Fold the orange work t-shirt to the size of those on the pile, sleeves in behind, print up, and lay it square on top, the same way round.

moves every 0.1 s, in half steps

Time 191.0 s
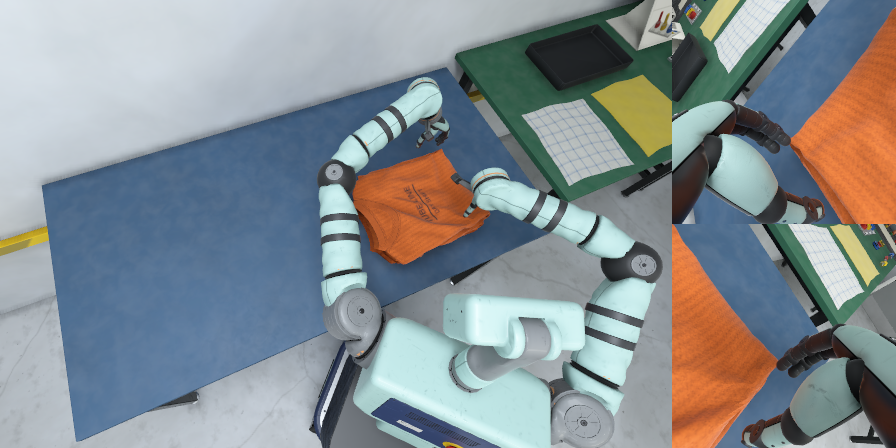C567 R604708354490599491580513558058t513505605i518573606m503577605e648654297 L578707405487599495407486465056t513494604i518426605m504424605e508676352

R526534519507506493500m500496500e507536513 L529534508506498489500t500501500i500501500m500502500e507518502
R524534516507508493500t500502500i500498500m500495500 L528534506505498490500t500499500e514526503
R521532513507508493500i500498500 L525532506505498490500t500495500i500503500m500503500e515536505
R518530510506504495500i500496500m500496500 L521530505503498492500t500498500i500501500m500502500
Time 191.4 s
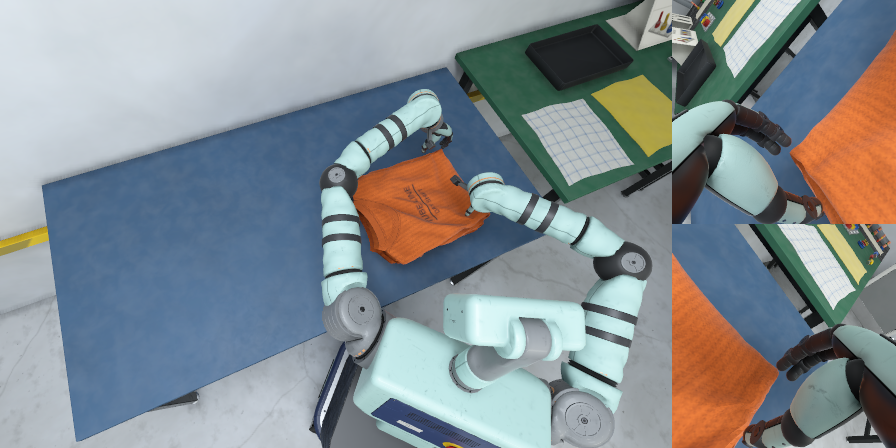C567 R609716358495600496584506554054t513506605i518572605m504572605e649660299 L584716407495600498407495463051t513491605i518428606m504426605e510682353

R515528510504502496500t500502500i500497500 L518530502503498494500i500503500m500505500
R515526510503502497500i500496500m500496500 L517528500t500494500i500504500m500503500
R514526509502504496500 L516526502503498497500t500499500i500501500m500502500
R511524506502504496500t500502500 L514524500t500498500i500501500m500501500
